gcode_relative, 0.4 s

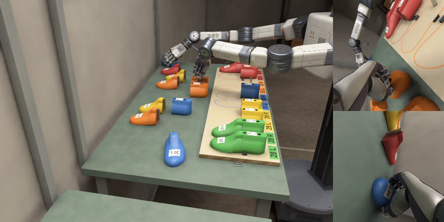R 737 -584 0, 47 -43 -77, 68 74 0, 70, tips 15 5 124, 21 91 125, 4 89 126, -12 85 122, -27 85 110. L 647 -157 45, 31 -13 -94, 42 91 2, 22, tips 16 -31 123, 21 -67 125, 4 -67 124, -13 -65 122, -28 -66 110. Base. Camera 1012 1251 585, -12 -88 -45, -99 14 -2

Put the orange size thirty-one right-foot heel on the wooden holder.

T1 G91 G1 X-5.5 Y4.7 Z16.0 A-0.1 B-0.4 C1.5 S53.3
T1 M100 (thumb) 1.5 20.3 -6.8
T1 M100 (index) -0.8 -16.0 -3.0
T1 M100 (middle) 0.2 -9.9 -2.5
T1 M100 (ring) 0.0 -4.1 -0.5
T1 M100 (little) -0.2 -3.0 0.0
T2 G91 G1 X0.8 Y0.0 Z24.4 A0.0 B-0.5 C0.0 S5.9
T2 M100 (thumb) 0.9 -7.7 -4.4
T2 M100 (index) -0.2 7.7 -3.1
T2 M100 (middle) 0.7 5.4 -1.5
T2 M100 (ring) 1.0 6.8 -2.5
T2 M100 (little) -0.2 2.0 0.1
